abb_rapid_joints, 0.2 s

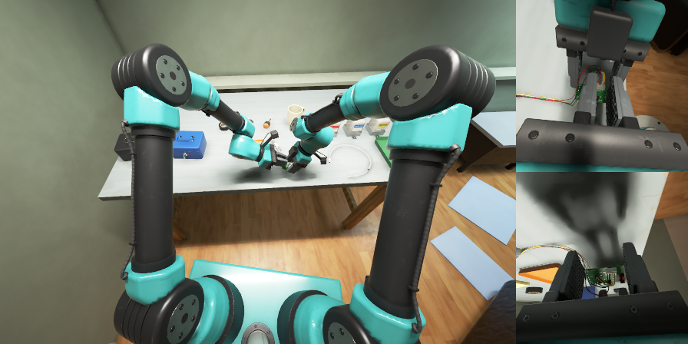R joints -14 44 107 10 33 -94, 566 -67 61, -7 41 -91, -99 -17 0, 49. L joints -8 46 107 80 42 36, 553 -27 101, 15 -89 -44, -99 -17 0, 15. Camera 43 10 692, 59 8 -80, 13 -99 0
T_ROB_R: MoveAbsJ [-14.0,43.9,106.8,10.0,32.7,-93.5], vmax, fine, tool0;
T_ROB_R: g_MoveTo 48.7;
T_ROB_L: MoveAbsJ [-7.9,46.0,106.9,80.3,41.5,35.6], vmax, fine, tool0;
T_ROB_L: g_MoveTo 15.2;

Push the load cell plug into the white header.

T_ROB_R: MoveAbsJ [-13.6,43.9,106.8,6.7,32.8,-91.2], vmax, fine, tool0;
T_ROB_R: g_MoveTo 39.3;
T_ROB_L: MoveAbsJ [-6.3,42.7,108.5,76.1,41.9,39.0], vmax, fine, tool0;
